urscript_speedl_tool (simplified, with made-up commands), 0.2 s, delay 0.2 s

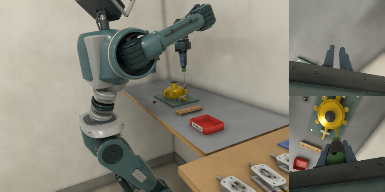R 203 169 1112, 1 100 -1, 51 0 86, 31. L 39 250 1446, 0 100 0, 73 0 68, 15. Base. Camera 380, -3 29 96, 99 11 0

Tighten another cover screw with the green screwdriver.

right: speedl(in_tool([0.001, -0.002, 0.001, -0.03, 0.01, -2.11]), a=5)
right: rq_move(255)
left: speedl(in_tool([0.000, 0.000, 0.000, 0.00, 0.00, 0.00]), a=5)
left: rq_move(221)
set_base([0.000, 0.000, 0.00])
